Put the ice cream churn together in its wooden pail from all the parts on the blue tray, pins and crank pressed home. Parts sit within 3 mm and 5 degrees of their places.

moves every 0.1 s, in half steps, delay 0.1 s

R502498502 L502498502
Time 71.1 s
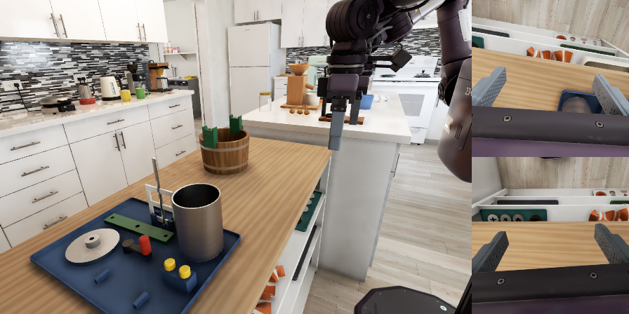C523 R589548436500600500459500409110e662457468 L550541370500600500459500409110e598469311

R502496502 L502494502
R504488501e496488501 L504486501e498488502
R504474501e496474501 L504474499e496474503
R504464499e496462499 L504464499e496462503
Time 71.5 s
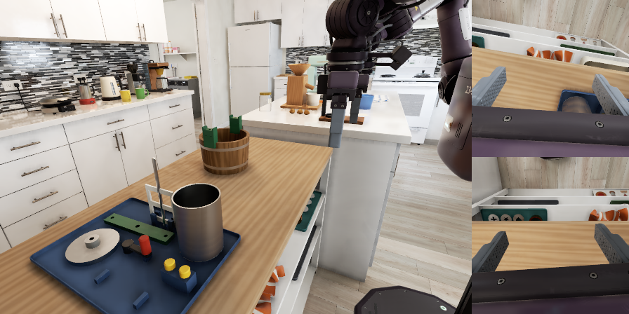C523 R589546436500600500459500409110e662456468 L550539370500600500459500409110e598468311

R504456499e498458498 L504454501e499458504
R502446502e502458498 L502444502e501454508
R502450502e500460498 L502450502e501456508
R502458502e498460498 L504458501e499458504
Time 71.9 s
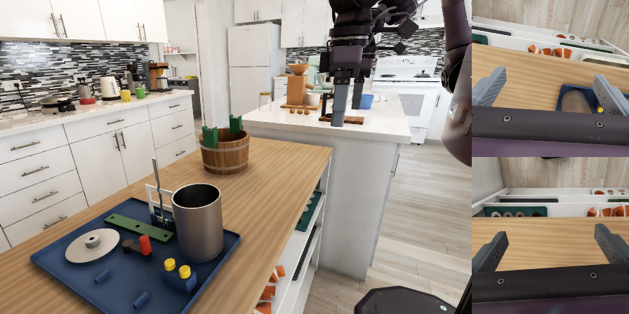C523 R589535436500600500459500409110e663447468 L550528370500600500459500409110e599459312

R502460502e496460499 L504460499e496460503
R502458500e496460501 L502458500e496460503
R504458499e496460501 L502458502e497458504
R504458501e498460500 L504458501e499458504
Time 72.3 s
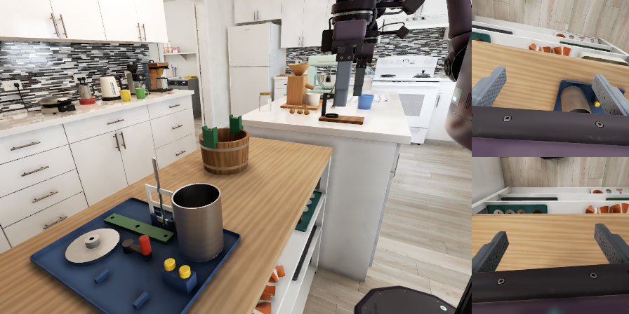C523 R589526436500600500459500409110e663438468 L550520370500600500459500409110e599450312

R504462501e496460499 L504460501e496460503
R504460501e496460499 L504458501e496460503
R502460502e496460499 L502458500e496460503
R502460500e496460501 L502458500e497460504
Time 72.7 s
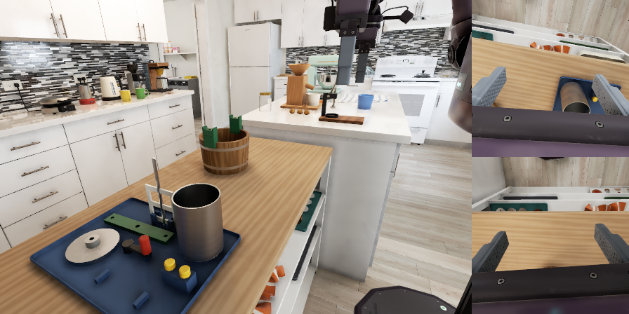C523 R589517436500600500459500409110e663429468 L550511370500600500459500409110e599441312

R504460499e496460501 L504460501e499458504
R504458501e496460501 L504460501e499458504
R504462501e496460501 L504460501e496460503
R502470502e492462501 L502468502e492464501
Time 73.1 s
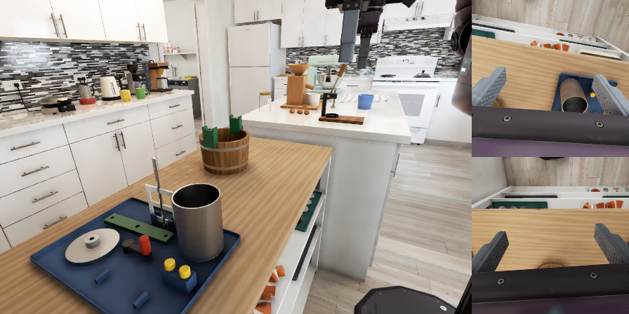C523 R589509436500600500459500409110e663420468 L550502370500600500459500409110e599432312

R502482502e490474501 L502482502e492476501
hold
hold
hold
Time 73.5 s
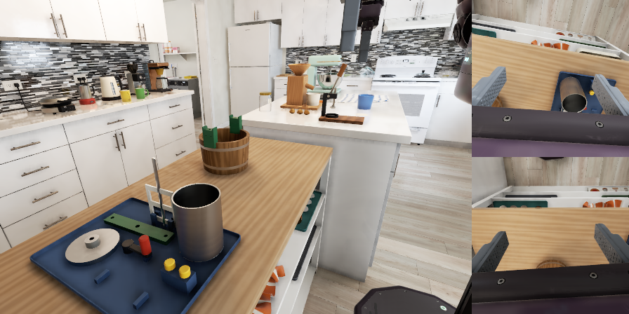C523 R589506436500600500459500409110e662415468 L550499370500600500459500409110e598427311

hold
hold
B500500499
B501502494
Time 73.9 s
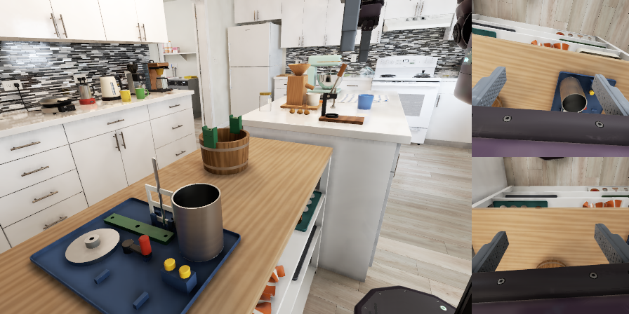C523 R589506436500600500459500409110e662415468 L550499371500600500459500409110e598427311

B503505486
L502498500 B504508476
B506511468
B508513459
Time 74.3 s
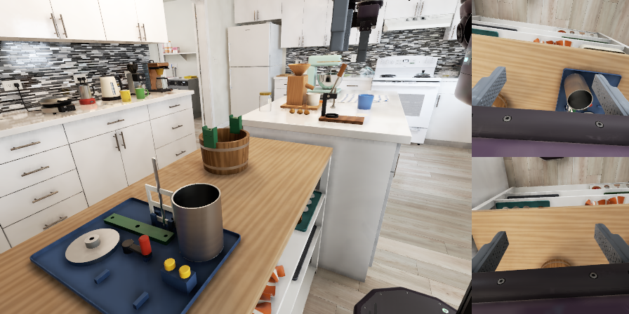C523 R589506439500600500454500411110e663415467 L547499375500600500454500411110e593427313

B509515451
B510518445
B512520439
B514521433
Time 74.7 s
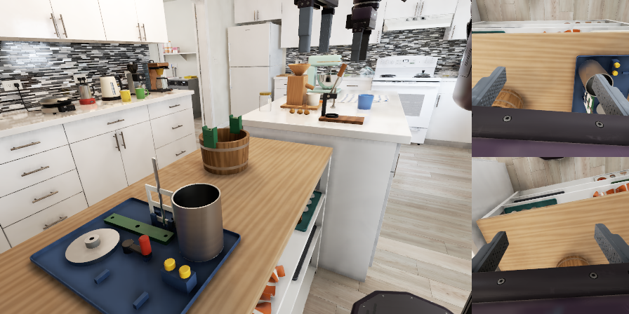C523 R591506446500600500441500419110e668415463 L540499390500600500441500419110e577427321

R502498500 B514523428
B515524425
B515525422
B516525421
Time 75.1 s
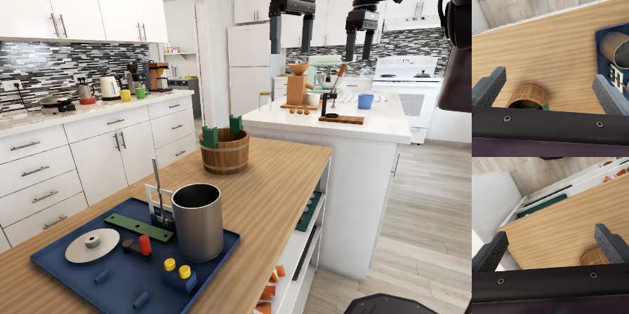C523 R595505456500600500424500435110e674415455 L532499413500600500424500435110e554427337

B516525419
B516525420
B516525422
B515524424
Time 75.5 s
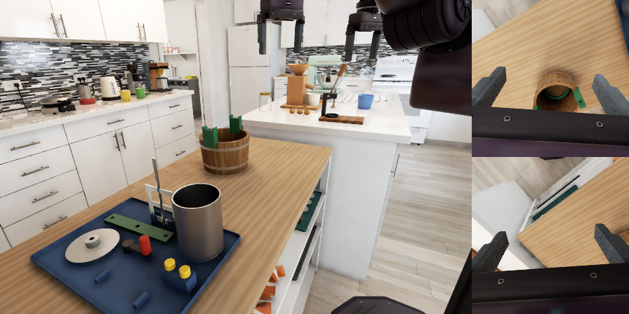C523 R602505465500600500411500455110e679415446 L531499439500600500411500455110e533427360

B514523427
B513522432
B512520438
B511518444
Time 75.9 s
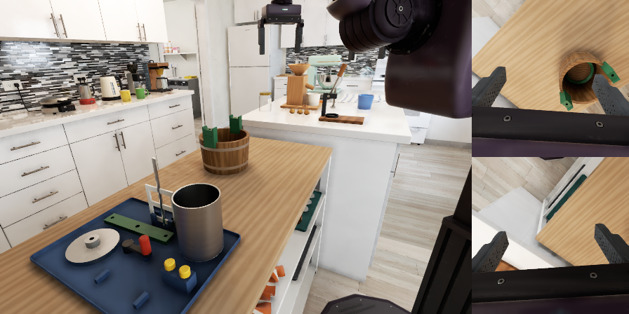C523 R611505472500600500403500476110e682415436 L535499462500600500403500476110e520427385

B510516451
B508513458
B506511466
B504508474
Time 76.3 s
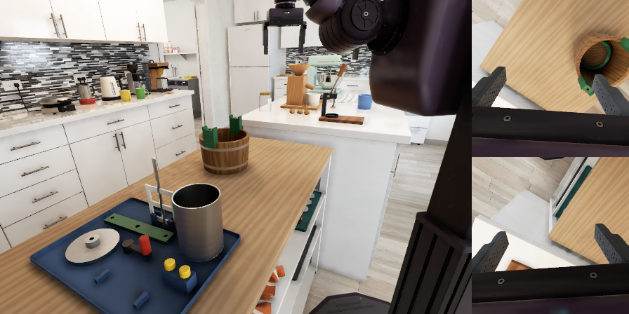C523 R617505476500600500401500490110e682415429 L541499477500600500401500490110e514427404

B503505483
hold
hold
hold
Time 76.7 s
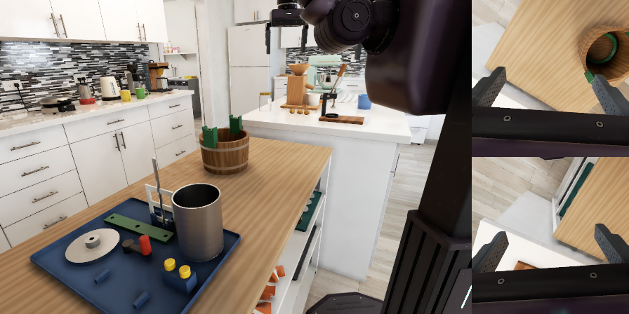C523 R619505477500600500400500494110e682415427 L543499480500600500400500494110e513427410

hold
hold
L485514490500502500500e497500490
L465528480500506500500e489504475
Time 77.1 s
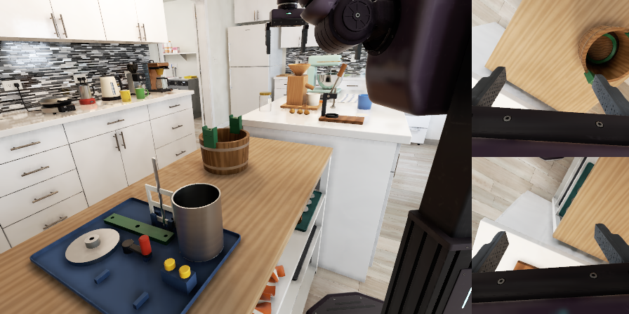C523 R619505477500600500400500494110e682415427 L543499480500600500400500494110e513427410

L445542469500512500500e471518468
L432554459500518500500e466524460
L427558453500522500500e470522454
L427558453500522502500e470526454
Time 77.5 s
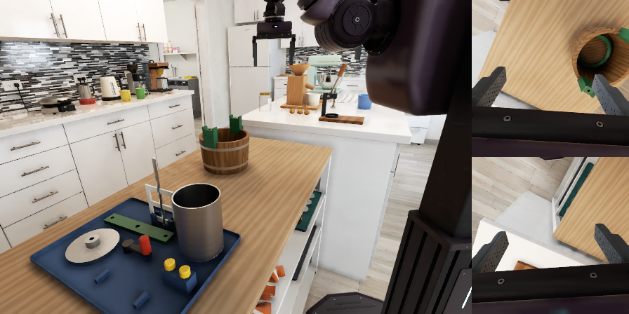C523 R619505477500600500400500494110e682415427 L529510473501600500400501505110e507430402

L431558451500524502500e477524453
L432558447500524502460e487516449
L432554445500522502460e489518449
L433554440500522502460e487522451
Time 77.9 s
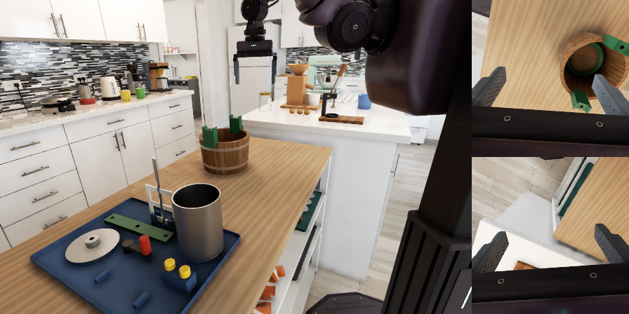C523 R619505477500600500400500494110e682415427 L513523462500600500403500523110e502436390

L435554436500524502500e494520452
L435554434500524502460e504510453
L438552430500522502460
L442550427498522502461
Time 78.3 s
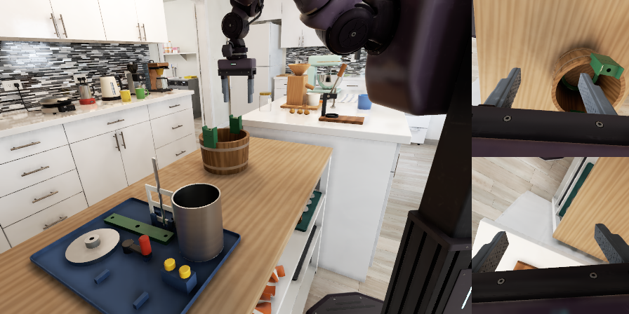C523 R619505476500600500400500494110e682415427 L499536449500600501408500540066e501440379

L445548425498524502500
L445546421500524500500e513504462
L449544418500524500500e511512458
L452544416500524502500e514506466
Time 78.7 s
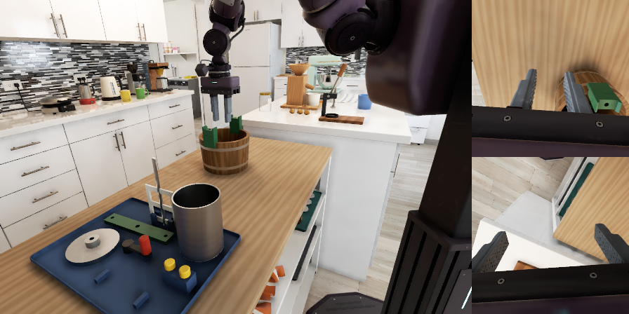C523 R619505477500600500400500494110e682415427 L486547432501600500417500556034e505440369

L456542411500524502500
L459538409500524500500
L463536408500524500500
L467534406500522502500
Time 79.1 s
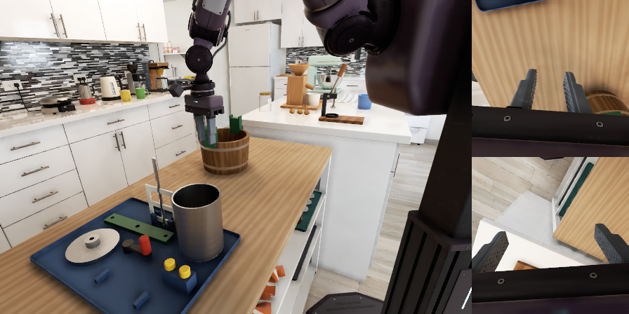C523 R619505476500600500400500494110e682415427 L476556413501600500429500570034e509440363

L471530403500522502500
L475528403500522502500e512490498
L478524408500518502500e506492503
L483518420500510500500
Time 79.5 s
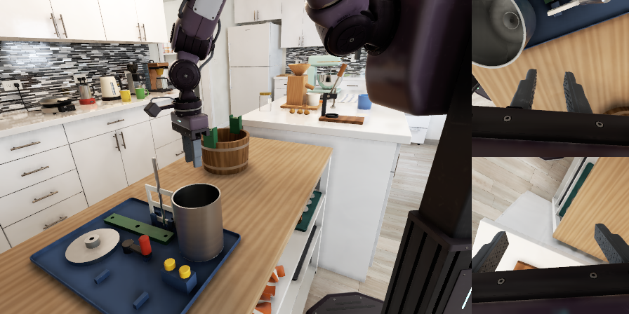C523 R619505476500600500400500494110e682415427 L470563392500600501442500581034e512438361

L490514439500504500500
L494508458
L499502478
hold
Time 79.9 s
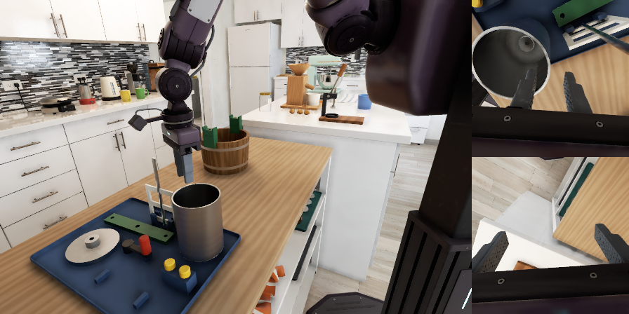C523 R619505476500600500400500494110e682415427 L467566380500600501444500583034e513438360

hold
hold
hold
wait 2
L504498497
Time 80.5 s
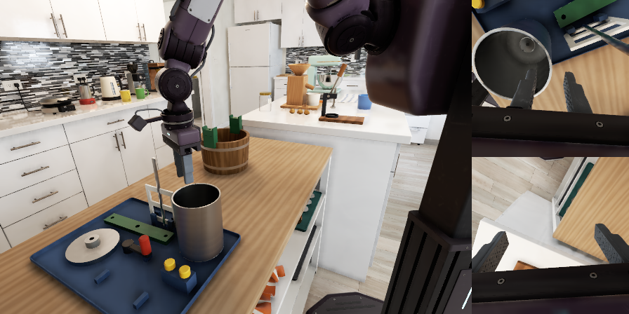C523 R619505477500600500400500494110e681415427 L467566380500600501444500583034e513438360

hold
hold
hold
L502520500498500500500
L502540500
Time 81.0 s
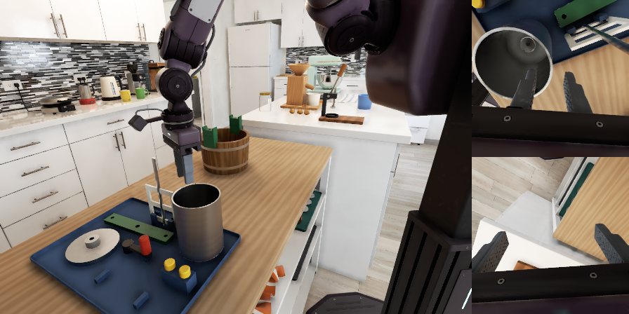C523 R619505477500600500400500494110e681415427 L467566380500600501444500583034e513438360

L502548502
L502548500500500502466
L504544497
L504534497
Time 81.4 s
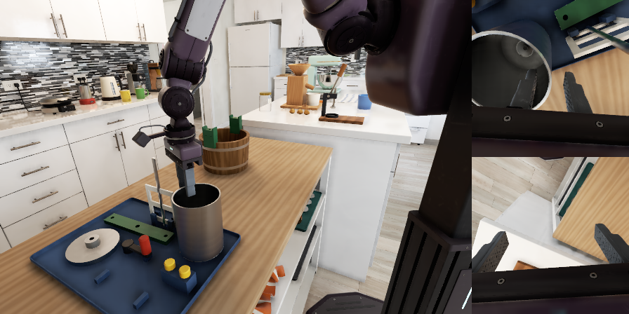C523 R619505477500600500400500494110e681415427 L467576380500600500444500583034e507444361

L502518498
hold
hold
hold
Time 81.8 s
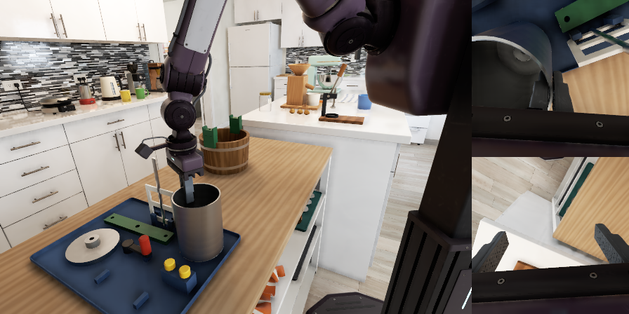C523 R619505477500600500400500494110e682415427 L467581380499600500444500583004e504447361

hold
hold
L506478511500502500500
L510454527
L513438549500508500500
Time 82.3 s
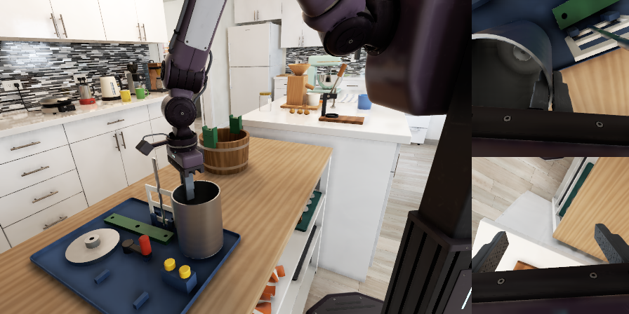C523 R618505476500600500400500494110e682415427 L468579382499600500445500584004e505446361

L520430572500518500500
L521430584500524500500e516474512
L520434586500526498500
L518436586500526498500
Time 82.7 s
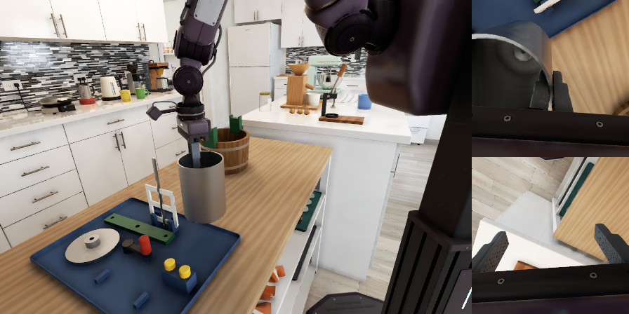C523 R619505477500600500400500494110e682415427 L471564399499600500457500590004e510439363

L520436586500528500500
L520438590500528500500e492498515
L522440592500528500500e474524501
L521442594502526500500e467532509
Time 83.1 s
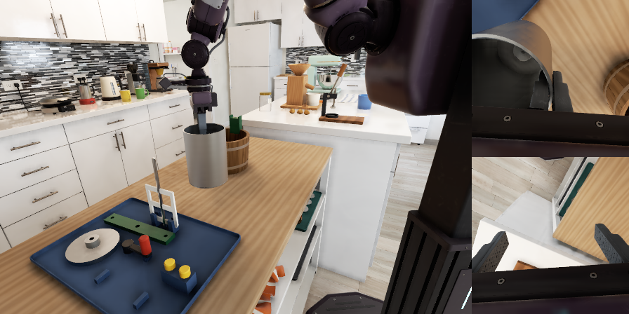C523 R619505477500600500400500494110e681415427 L475551419500600499477501597004e510436367

L521444592502526500500e468518531
L523446594500528500500e470506550
L523448598500528500500e474500564
L523452598500526500500e477498572
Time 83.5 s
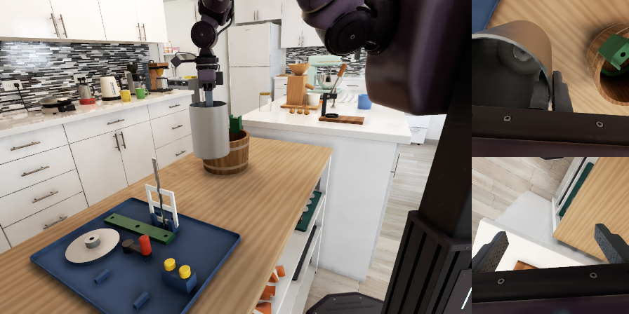C523 R619505476500600500400500494110e682415427 L479539440500600500498500600004e504440372

L523454598500526500500e482496577
L524458600502528500500e489492584
L524460600502528500500e500488591
L524464602502526500500e511484597
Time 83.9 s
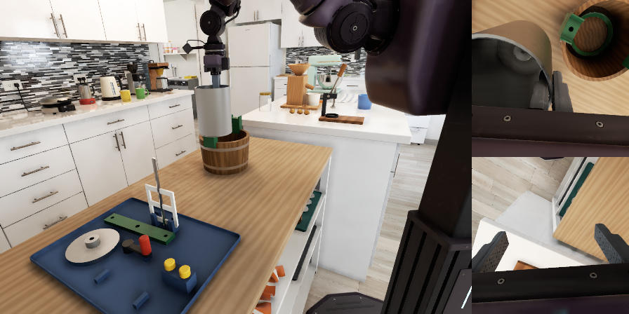C523 R619505477500600500400500494110e682415427 L484530462500600500519500598004e500439389

L524470604500526502500
L524478606500528502500e522492604
L526488603500528500500e520508602
L523502596502522500500e517520595
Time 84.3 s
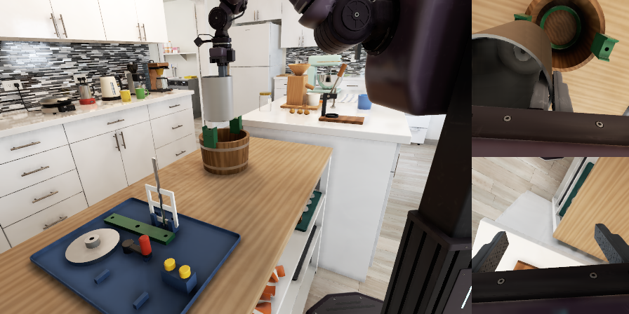C523 R619505477500600500400500494110e682415427 L488525486500600500539500592004e503436410

L519512582502516502500e517522584
L514516557500510502500e513524565
L508514531e506524544
L504506512500502500500
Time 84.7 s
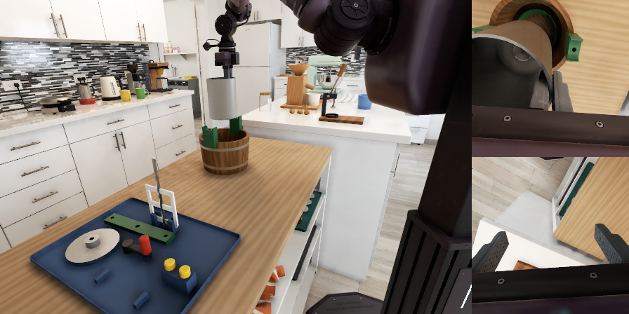C523 R619506477500600500400500494110e682415427 L492529502500600500548500588004e506440427

hold
L503496496500500502500
hold
hold
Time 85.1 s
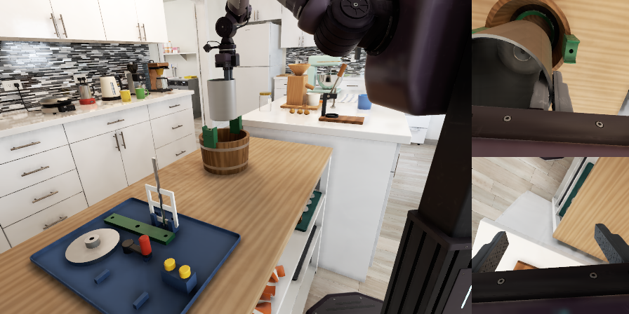C523 R619505476500600500400500494110e682415426 L492530503500600501549500587004e506442429

L502506498
L502520498498500502500
L502544498
L503564496
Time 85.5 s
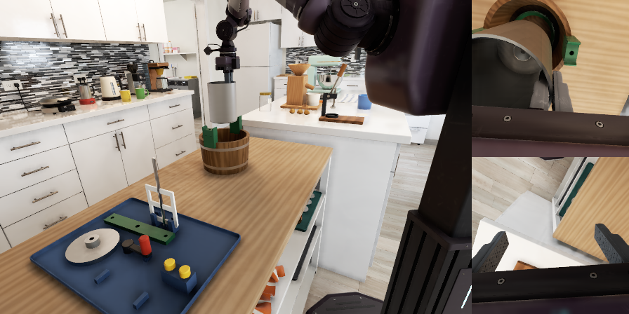C523 R619505477500600500400500494110e682415427 L492533504499600500549500587004e506443430

L503582496
L501592496
L501596496
L503594496
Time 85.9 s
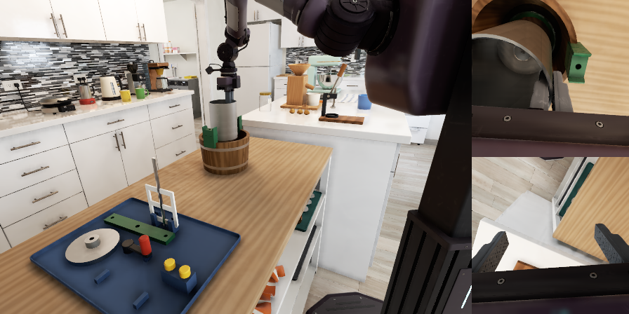C523 R619505477500600500400500494110e682415427 L492553504499600500549500587004e502450433

L504586497
L504576497
L501554496
L501536496
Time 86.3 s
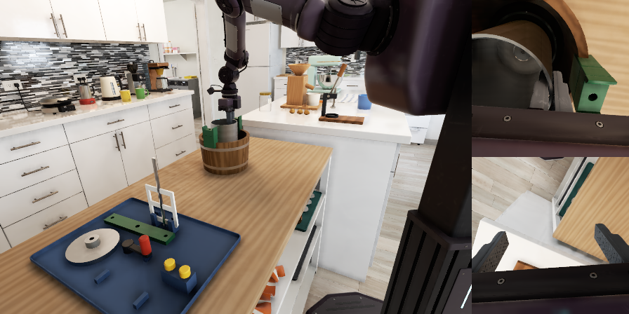C523 R619505477500600500400500494110e682415427 L492573504499600500549500587004e501460438

L502524498
L503520496
L503510496
L502500498
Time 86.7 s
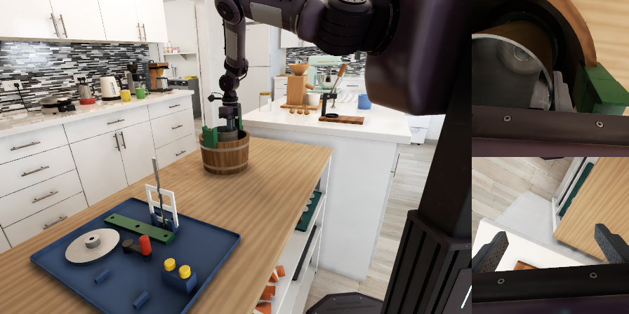C523 R619505477500600500400500494110e682415426 L492579503499600500549500587004e501464441

hold
hold
L502498498500500500518
hold
hold
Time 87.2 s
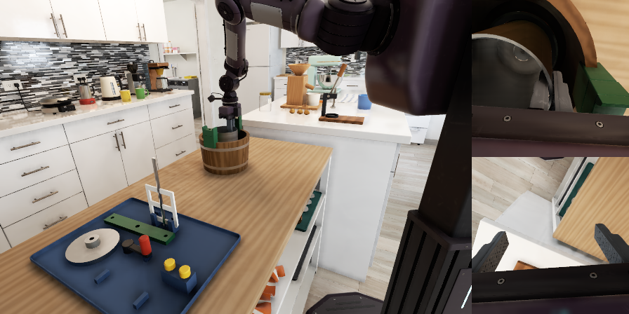C523 R619505477500600500400500494110e682415427 L492579503500600500549500587004e501464441

hold
hold
hold
L501494496
L502476498
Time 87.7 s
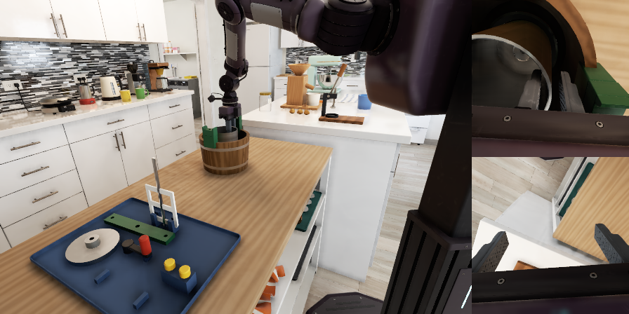C523 R619505477500600500400500494110e682415427 L492579504499600500549500587022e501464441

L502452498
L502424498
L501408492
L492418469500502500500
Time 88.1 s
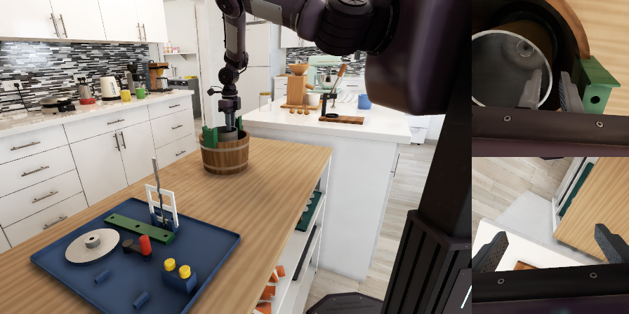C523 R619505477500600500400500494110e682415427 L492569504499600500549500587022e501459438

L480440440500506500500e476476441
L467464418498510500500e466490426
L463480406498512500500
L463488402500514500500
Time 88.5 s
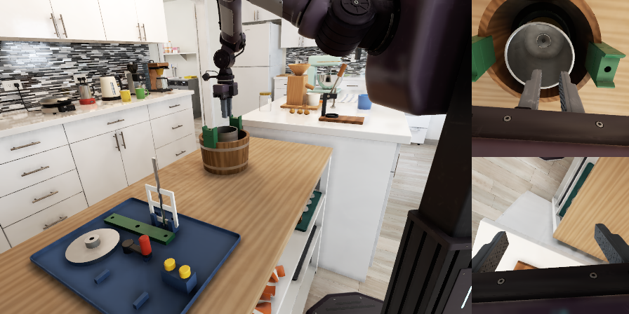C523 R619505477500600500400500494110e682415427 L488556492499600500553500585022e496453424

L465490402500516500500
L467490404498514502500
L467490404498514502510e497492422
L465490404500514500500e510474428
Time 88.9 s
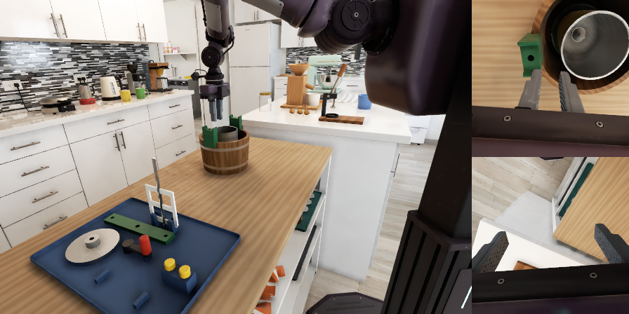C523 R618505476500600500400500494110e682415427 L479554471499600500561500579022e490455402

L465490402500514500500
L464490400498516500500
L462492400498516500500
L462492400500514500500
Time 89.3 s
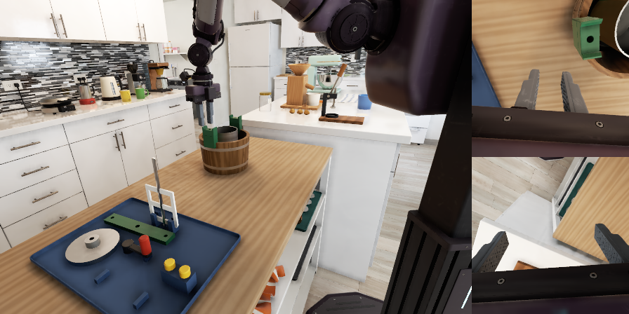C523 R619505477500600500400500494110e682415427 L471552450499600501570500571032e494447386

L464492400500514500500
L465492402500514500500
L465494402498514500500
L465494402498514500500
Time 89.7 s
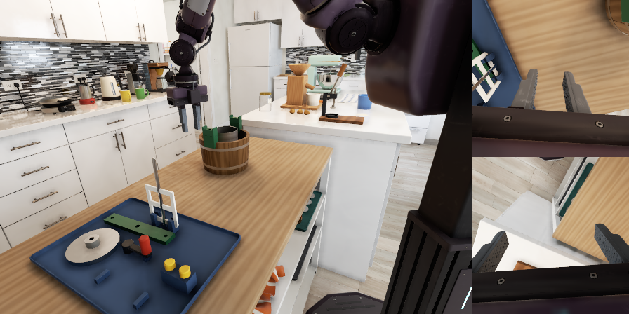C523 R619505476500600500400500494110e682415427 L463551429500600501578500563032e502440376

L463494402500514500500
L463494402500514500500
L465496402500514502500
L468496412500512502500
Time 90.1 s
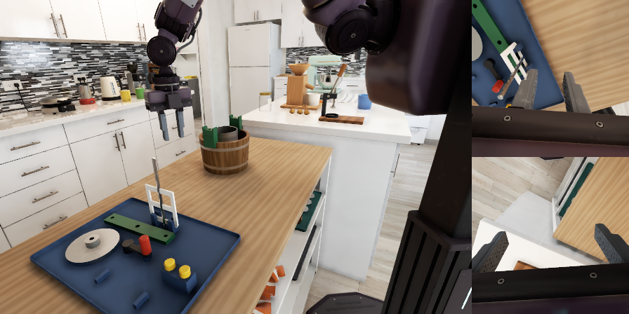C523 R619505477500600500400500494110e682415427 L454550407500600500584500554032e507436371

L473496423500510500500
L478498440500506500500
L486498459
L495498478
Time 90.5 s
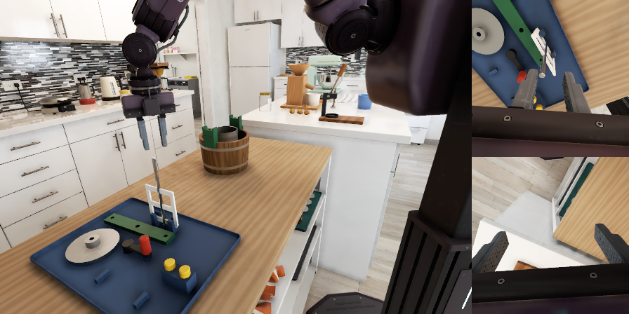C523 R619505476500600500400500494110e682415427 L448550391500600501588500547032e509435369

hold
hold
hold
hold
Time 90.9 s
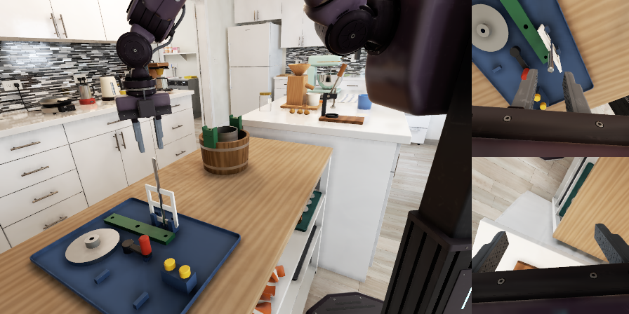C523 R619505477500600500400500494110e682415427 L447550388500600501588500547032e510435369

L502518498
L502536500
L502544500498500500500
L502546498
